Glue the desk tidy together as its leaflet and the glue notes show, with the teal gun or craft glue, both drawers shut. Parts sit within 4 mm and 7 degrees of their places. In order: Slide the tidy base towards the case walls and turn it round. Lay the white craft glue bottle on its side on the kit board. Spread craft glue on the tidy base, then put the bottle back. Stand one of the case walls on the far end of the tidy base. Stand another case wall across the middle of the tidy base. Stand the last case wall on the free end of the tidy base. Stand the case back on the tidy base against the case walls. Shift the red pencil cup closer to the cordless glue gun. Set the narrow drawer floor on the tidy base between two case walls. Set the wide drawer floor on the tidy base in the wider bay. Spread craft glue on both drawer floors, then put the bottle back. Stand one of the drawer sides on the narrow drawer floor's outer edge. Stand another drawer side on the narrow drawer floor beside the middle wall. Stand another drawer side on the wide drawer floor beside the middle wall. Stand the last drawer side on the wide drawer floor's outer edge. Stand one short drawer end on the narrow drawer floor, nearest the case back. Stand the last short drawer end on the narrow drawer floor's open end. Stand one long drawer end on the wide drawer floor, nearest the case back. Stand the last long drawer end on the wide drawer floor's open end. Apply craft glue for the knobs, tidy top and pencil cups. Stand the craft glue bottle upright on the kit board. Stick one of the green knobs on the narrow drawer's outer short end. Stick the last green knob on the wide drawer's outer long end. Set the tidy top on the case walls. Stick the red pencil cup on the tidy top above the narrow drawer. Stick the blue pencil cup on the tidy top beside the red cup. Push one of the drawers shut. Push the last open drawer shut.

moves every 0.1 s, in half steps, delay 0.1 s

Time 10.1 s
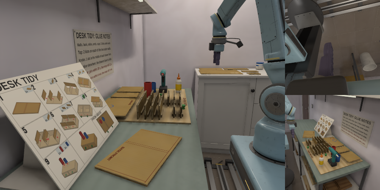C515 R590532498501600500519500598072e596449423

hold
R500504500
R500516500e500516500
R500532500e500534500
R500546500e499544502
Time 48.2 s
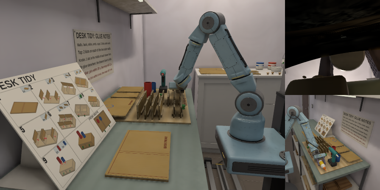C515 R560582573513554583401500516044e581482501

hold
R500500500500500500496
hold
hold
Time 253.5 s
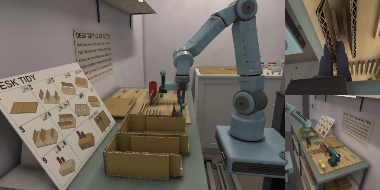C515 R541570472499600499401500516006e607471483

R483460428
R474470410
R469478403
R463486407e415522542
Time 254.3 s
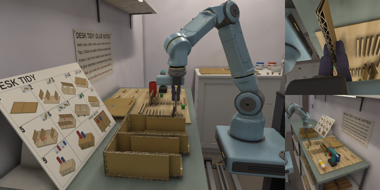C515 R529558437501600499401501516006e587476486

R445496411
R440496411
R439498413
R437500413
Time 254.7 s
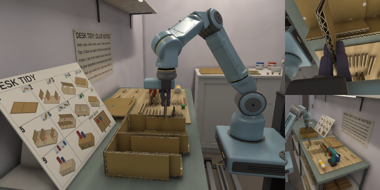C515 R516557417501600500401501515006e568485478

R434500414
R432500413
R434502419
R437504425
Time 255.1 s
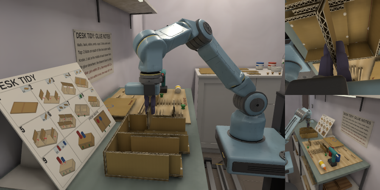C515 R502557399501600500401501515006e553498461

R443506437
R448506444499498502500
R459508457
R471510469
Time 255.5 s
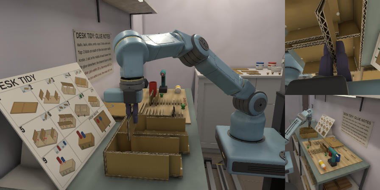C515 R489558384501600500401501514006e546512442

R485506486
hold
hold
hold
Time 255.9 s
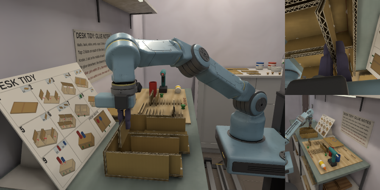C515 R485560380500600500401500514006e544519435

R501516503
R501532503498502499500
R499542502
R500546500e485510520
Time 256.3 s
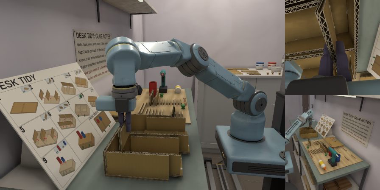C515 R485563380501600500401501515006e544519437

R501546498
R502542501
R504532500
R504524500
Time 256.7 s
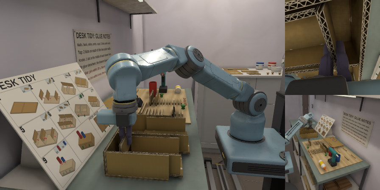C515 R486574380501600499401501515006e541521441

R504516500
R502510501
R500504500
hold
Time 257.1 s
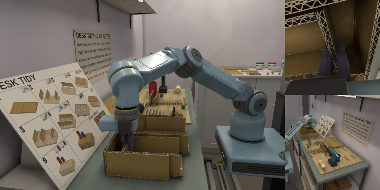C515 R486577380501600499401501515006e540521442

hold
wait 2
R500500500500500500510
R500500500500500500509
hold
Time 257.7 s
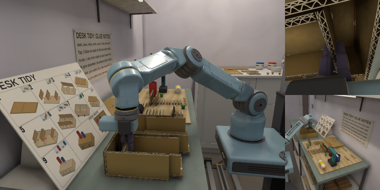C515 R486577380501600499401501515009e540521442

hold
hold
R504500500
hold
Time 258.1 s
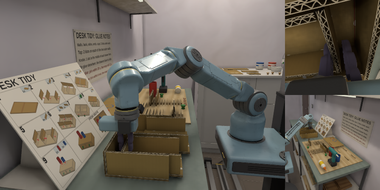C515 R487577380501600499401501515015e540521442

R503500499
hold
hold
R500480500
R500460500
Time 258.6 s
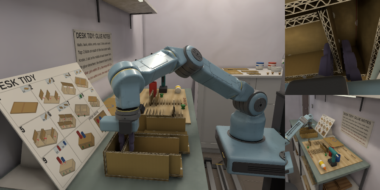C515 R487577380501600499401501515015e540521442

R503450504
R507456513
R517466533
R527476557
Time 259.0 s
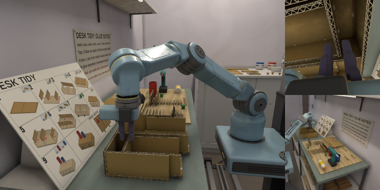C515 R488567382501600499401501515015e544514444

R535486576e518440588
R543490587e527438597
R548492594e536438597
R550494595e544440590
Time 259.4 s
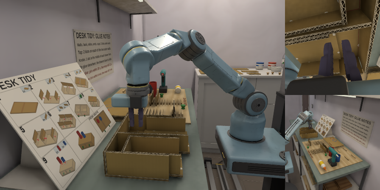C515 R495564396501600499401501515015e547504459

R546498594e549448579
R549500597e556452576
R548500594e559456569
R546500594e563458562
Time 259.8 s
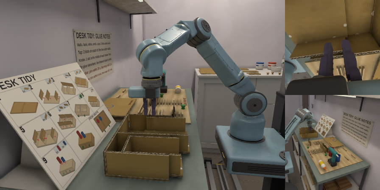C515 R506563417501600499401501515015e559492478

R547502596e567460557
R547504596e571464550
R546504594e576466541
R546502594502502501500e577470533
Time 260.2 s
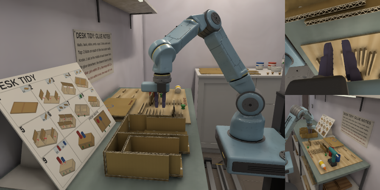C515 R517564438500600498401501515015e574483490

R546502594
R545504591501500498500
R543506587
R540504579
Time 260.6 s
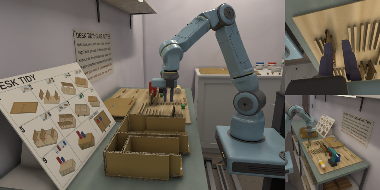C515 R528564461500600499401500516015e595476496

R532504561
R523502543
R510502523
hold
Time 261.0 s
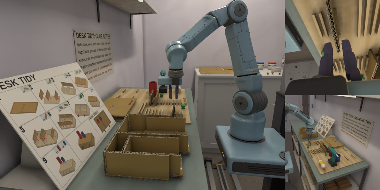C515 R534565472500600499401500516015e603474494

hold
hold
R500516500
R500534500
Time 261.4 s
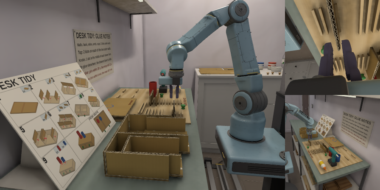C515 R535565473500600499401500515015e603473494

R500544500
R498544499
R496540500
R493528501
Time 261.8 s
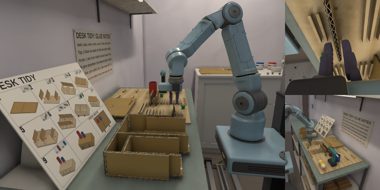C515 R535574473500600499401500516015e597476499

R496514500
hold
hold
R499500502500502500485
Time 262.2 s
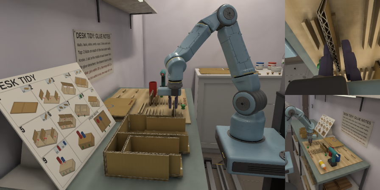C515 R534578473500600499401500516015e593477500

hold
R500500500500500500500
hold
hold
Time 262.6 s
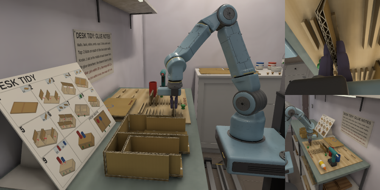C515 R534578473500600499401500516006e593477500

hold
R500480500
R500458496e526488489
R498448477e525488481
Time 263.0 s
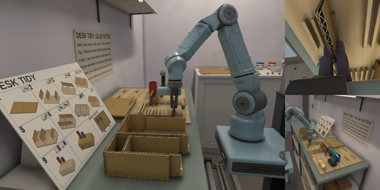C515 R534576473500600499401500516006e595477500

R495450457
R494456432
R494464411
R491472399500498500500
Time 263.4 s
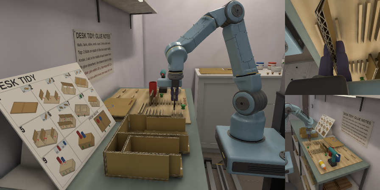C515 R533565464500600499401500516006e598474494

R491478399
R491482394
R491486394
R490490396
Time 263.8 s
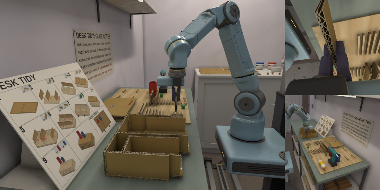C515 R531560442500600499401501515006e590476489

R491492394
R493494395
R492496393
R491498394
